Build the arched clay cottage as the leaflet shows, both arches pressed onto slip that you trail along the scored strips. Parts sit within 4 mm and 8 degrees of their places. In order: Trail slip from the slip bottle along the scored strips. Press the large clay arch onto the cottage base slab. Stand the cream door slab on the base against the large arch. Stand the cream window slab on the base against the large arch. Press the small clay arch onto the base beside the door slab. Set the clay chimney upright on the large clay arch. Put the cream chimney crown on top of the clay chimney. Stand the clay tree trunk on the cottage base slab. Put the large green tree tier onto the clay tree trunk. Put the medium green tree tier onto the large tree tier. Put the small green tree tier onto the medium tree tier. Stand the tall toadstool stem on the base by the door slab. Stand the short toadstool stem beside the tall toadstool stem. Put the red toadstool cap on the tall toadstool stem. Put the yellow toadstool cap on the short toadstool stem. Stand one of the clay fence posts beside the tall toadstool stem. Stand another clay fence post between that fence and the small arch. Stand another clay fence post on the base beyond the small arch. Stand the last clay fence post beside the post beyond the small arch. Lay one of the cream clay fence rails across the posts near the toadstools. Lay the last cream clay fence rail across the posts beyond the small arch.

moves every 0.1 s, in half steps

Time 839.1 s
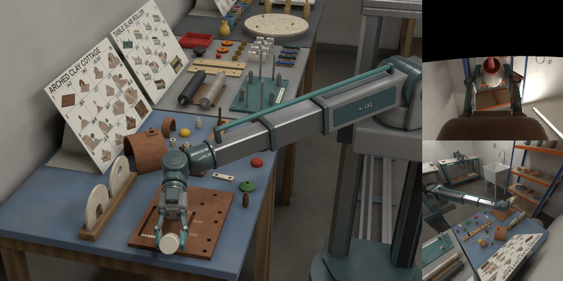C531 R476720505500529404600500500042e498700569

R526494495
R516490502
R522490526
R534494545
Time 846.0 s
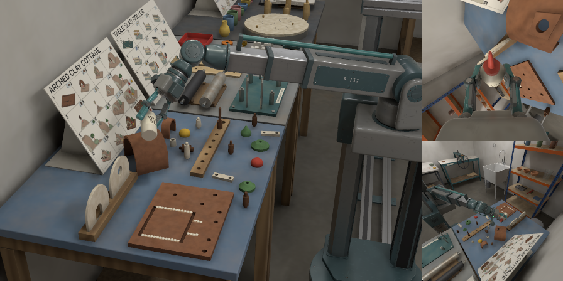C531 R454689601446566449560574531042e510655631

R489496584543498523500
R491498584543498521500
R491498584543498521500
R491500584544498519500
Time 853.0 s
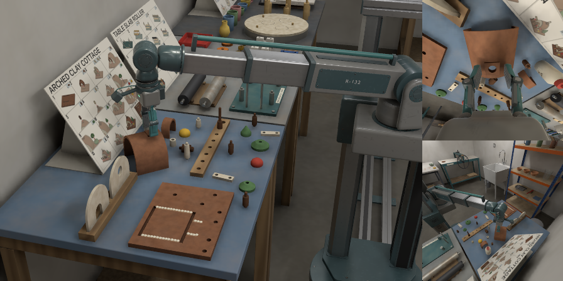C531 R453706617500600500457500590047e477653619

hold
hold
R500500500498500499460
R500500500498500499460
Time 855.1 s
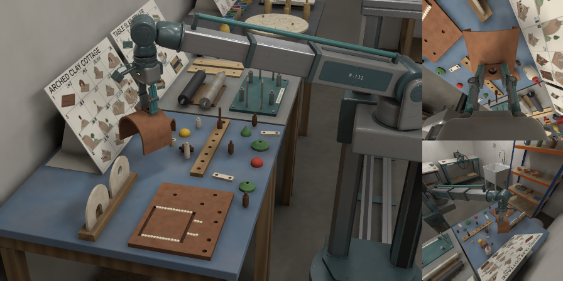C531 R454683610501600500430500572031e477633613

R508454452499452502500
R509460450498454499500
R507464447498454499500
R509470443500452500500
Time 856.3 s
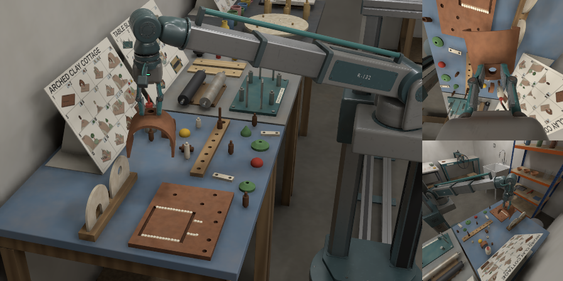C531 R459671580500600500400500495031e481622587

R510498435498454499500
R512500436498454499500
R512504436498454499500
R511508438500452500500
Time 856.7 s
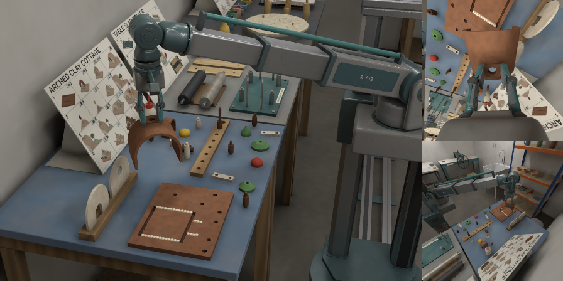C531 R460671569501600500405500468031e482622578

R509510437500452500500
R510514440500452500500
R510518440498454499500
R510524442498454499500
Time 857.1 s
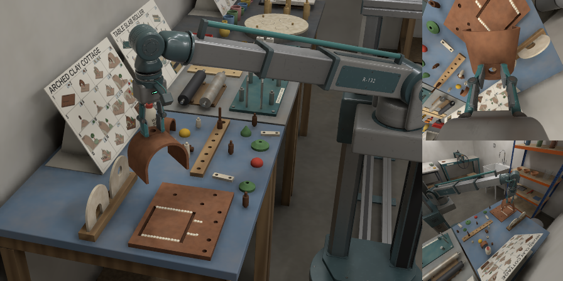C531 R462674559501600500418501442031e484624568

R509528443498454499500
R509532448498452499500
R509536450497452501500
R509540454499452502500
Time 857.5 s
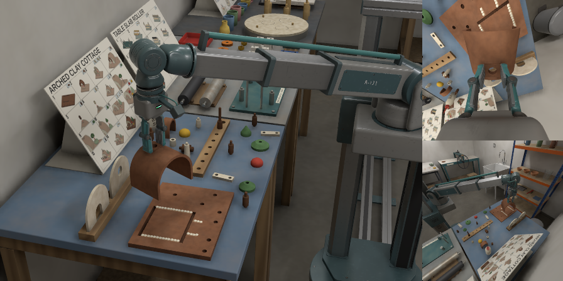C531 R463680550501600500438500422031e485629560

R508544458500454500500
R507550460500454500500
R505556464498454499500
R506562468498460499500
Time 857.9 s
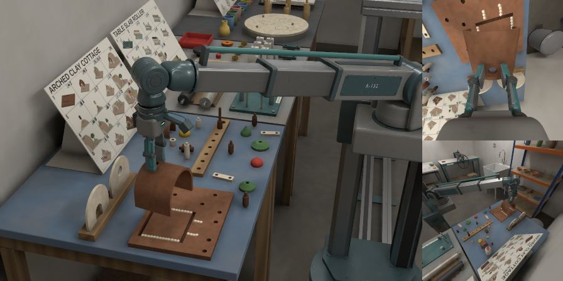C531 R465688543501600500461500408031e486637554

R506568472498468499500
R504560478500480500500
R503546486
R501526492500496500500
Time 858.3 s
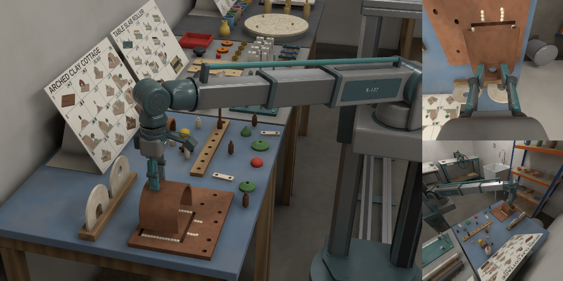C531 R465699538501600500475500403031e487646551

hold
hold
hold
hold
R501502498
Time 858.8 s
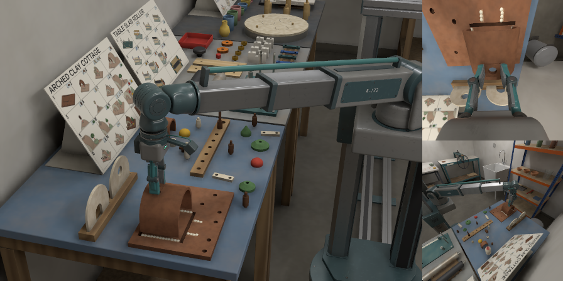C531 R465701538501600500476500403031e487648550

R501506496
R501510496
R501510496
R501508498
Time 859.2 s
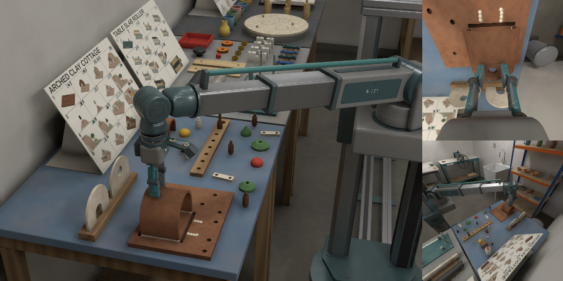C531 R465703537501600500476500403031e487649550

R501506498
R501504498
R502504501
R502506501
R502508501
R502510501
hold
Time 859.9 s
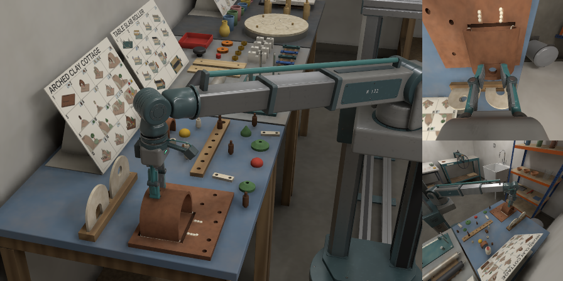C531 R465704537500600500476500403031e487650549

R502512501
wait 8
R502508501
R502502501
R502500501
R502500501500500500512
hold
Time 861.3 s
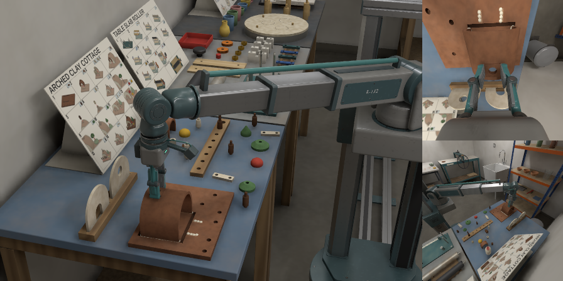C531 R465704537501600500476500403031e487650549

hold
R500500500
hold
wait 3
R496474500500502500500
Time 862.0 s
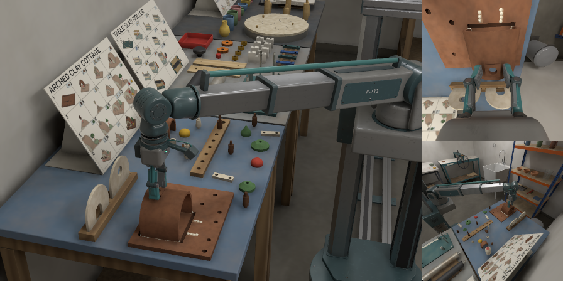C531 R466704537500600500476500403043e487650549

R491450501500508500481
R482442502500520500500
R475452503500534500500
R467464502500544500500
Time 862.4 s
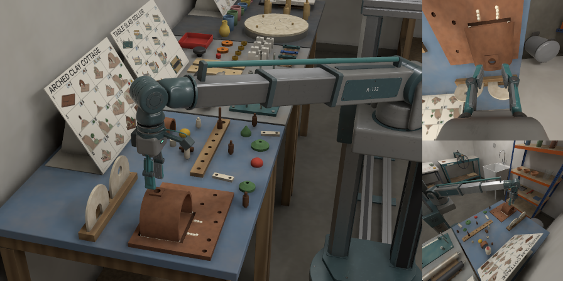C531 R463695537500600499467500406032e484643549

R464472503500548500500
R462478505502548501500
R460482504503548499500
R458486503500548500500
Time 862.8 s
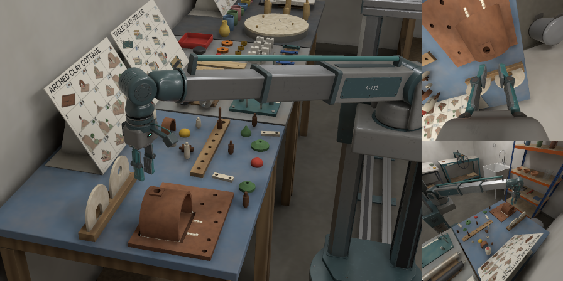C531 R457691538500600500441500419024e478639550

R458488503500548500500
R457490505500548500500
R457490505500548500500
R455492504500550500500
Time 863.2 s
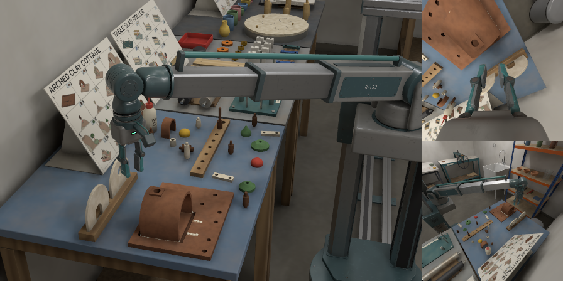C531 R450689539501600500421500439024e471637550

R455494504500550500500
R455496504500548500500
R455496504500548500500
R455498504500548500500
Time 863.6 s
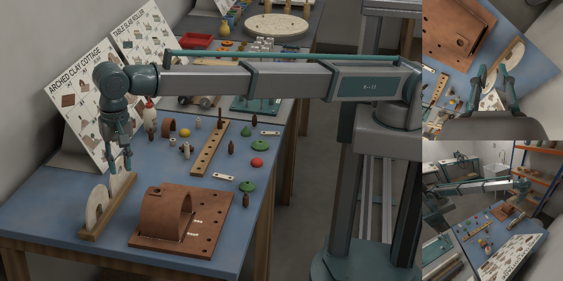C531 R442688540501600500407500464024e464636550

R455500504502548501500
R455504506502548501500
R455506506500548500500
R457510505499548502500
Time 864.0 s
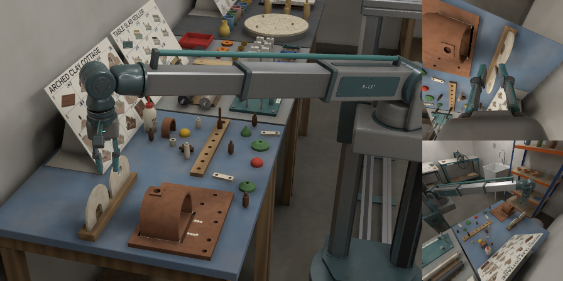C531 R434688540501600500400501492024e456636551

R458514503499548502500
R464522503500544500500
R469526503500538500500
R478532502500526500500
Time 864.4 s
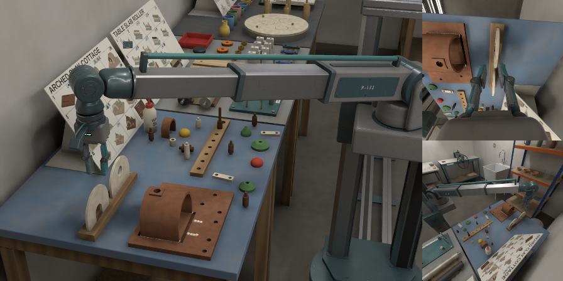C531 R428692541500600500402500519024e450639551

R487532501500516500500
R494524500
hold
hold
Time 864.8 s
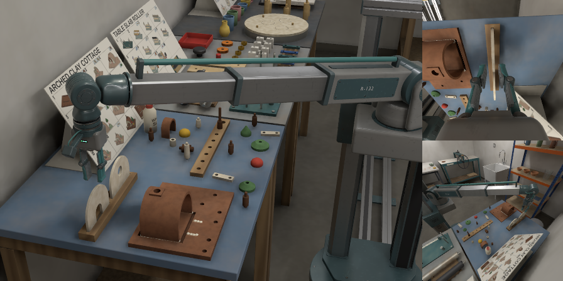C531 R426696541500600500403500525024e448643551

hold
R498520499
R495538496
R495548496
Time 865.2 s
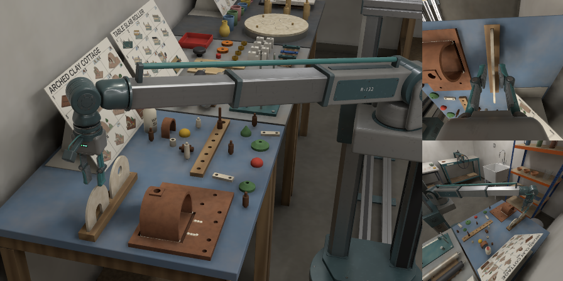C531 R426700541500600500403500525024e448645551

R497542497
R500526500
hold
hold
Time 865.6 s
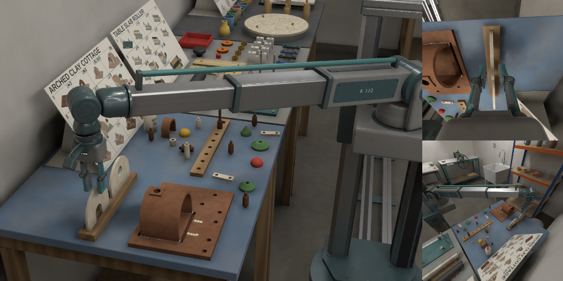C531 R425704541500600500403500525024e448650551

hold
R500500500500500500475
hold
hold
hold
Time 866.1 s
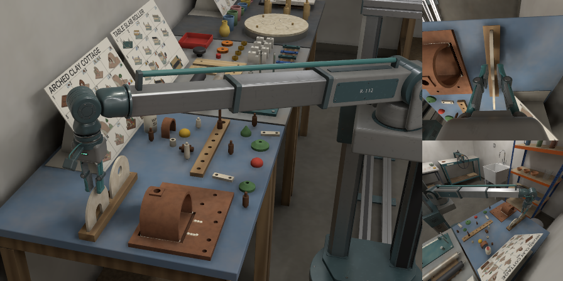C531 R425704541500600500403500525011e448650551

hold
hold
hold
hold
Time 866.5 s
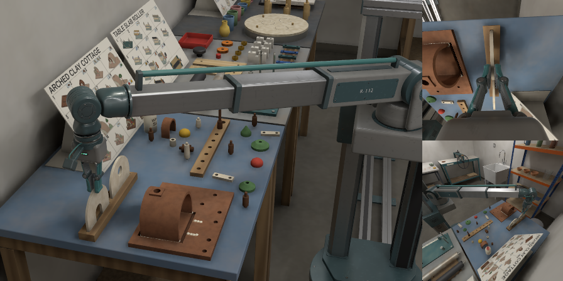C531 R425704541500600500403500525006e448650551

hold
hold
R500474500
R503444499
R516410498499500502500
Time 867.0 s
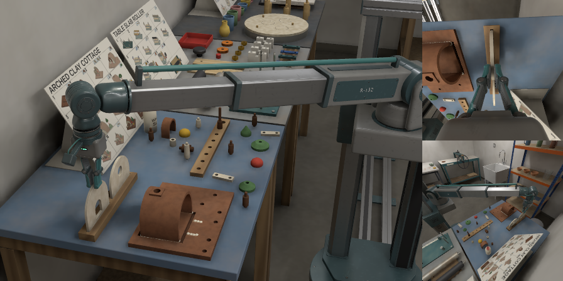C531 R426699541500600500403500525006e448647551

R536390497501500503500
R564390495502500507500
R587400491501500509500
R607418490501500509500
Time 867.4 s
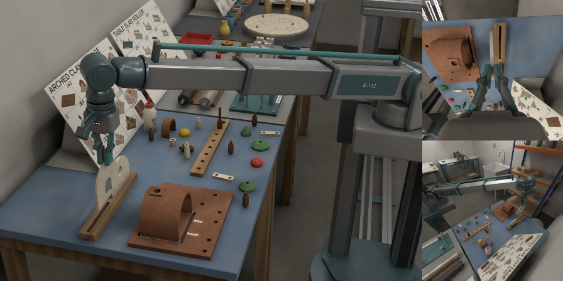C531 R437681539496600500403496525006e458632550

R618430490501500509500
R625442488503500510500
R629450488503500510500
R631460488502498511500
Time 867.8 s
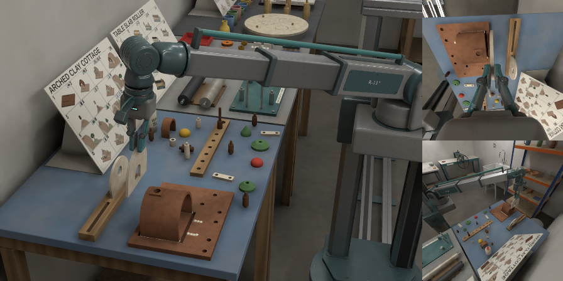C531 R458671537490600502404490525006e481622548

R632470486500498511500
R634484485501498509500
R632502485501500509500
R622536483501500509500
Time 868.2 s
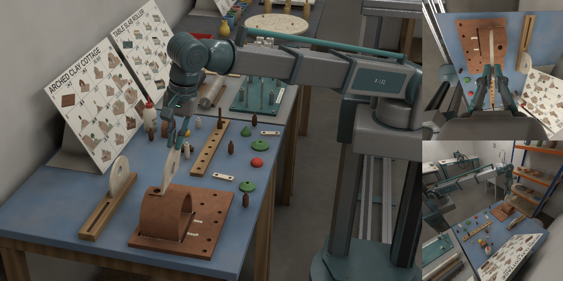C531 R480669535484599502404484524006e506621547

R605566485500500511500
R572598487503500510500
R543614489501500509500
R516614491502500507500
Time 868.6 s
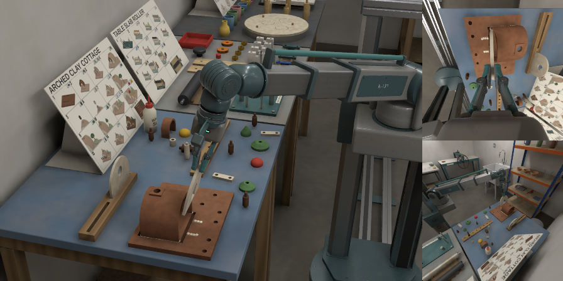C531 R492686533478598503405478524006e523634546

R500602494
R495578496
R492554499499500502500
R494530500
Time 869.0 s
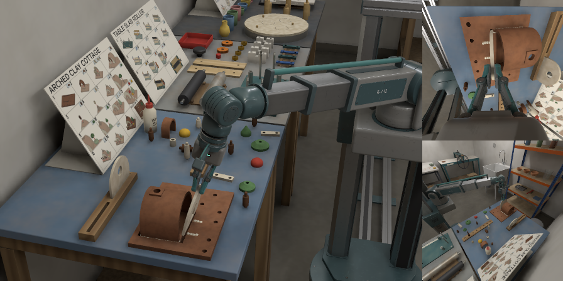C531 R491699532477597503406477524006e524647545

hold
hold
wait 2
R498504499
R496508499
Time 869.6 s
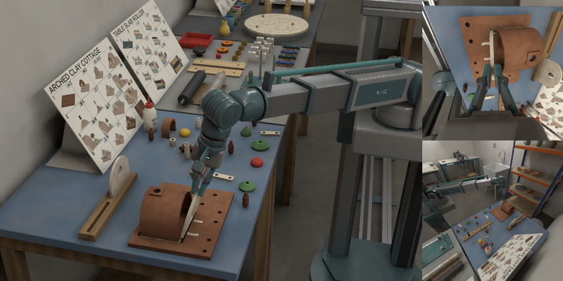C531 R491700532476597503406477524006e524649545

R496510500
R496510500
R497508501
R498508499
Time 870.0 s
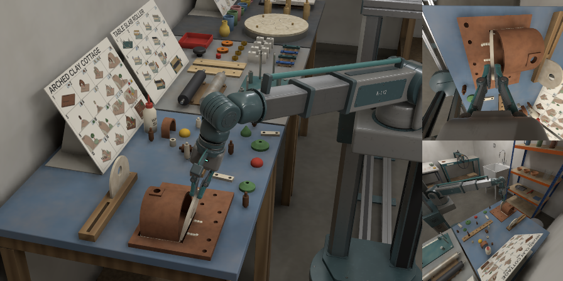C531 R490702532476597503406476524006e523651545

R500506500
R500504500
R502504501
hold
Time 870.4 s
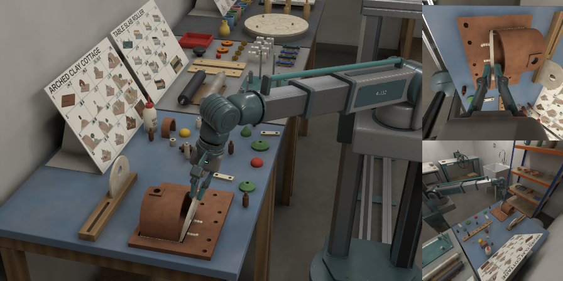C531 R490703532476597503406476524006e523652545

R496500505498498493500
R490498509494498487500
R482498508495498481500
R479498505496498477500
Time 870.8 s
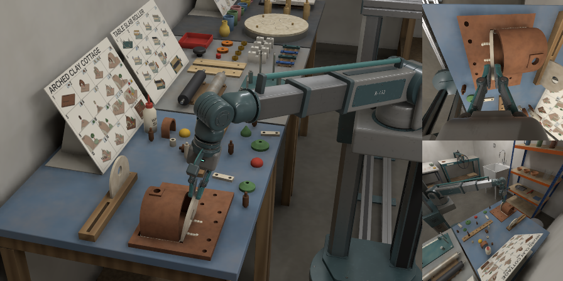C531 R489703533482598500404483524006e519651547

R476500501499500476500
R477500500500500477500
R484502498
R492500499
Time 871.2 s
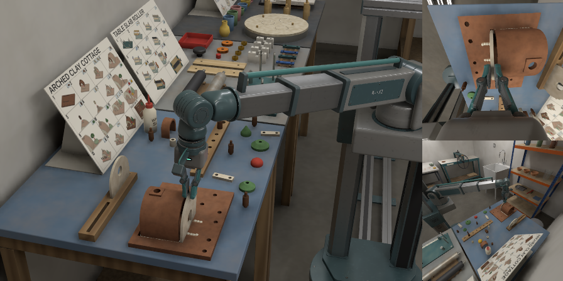C531 R485703533496600500403496524006e508650547

hold
hold
R497502501500500500510
R497502501500500500506
hold
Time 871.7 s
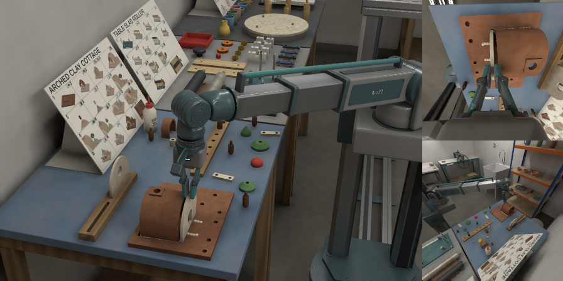C531 R485703533496600500403496524007e508650547

hold
R498502499
hold
hold
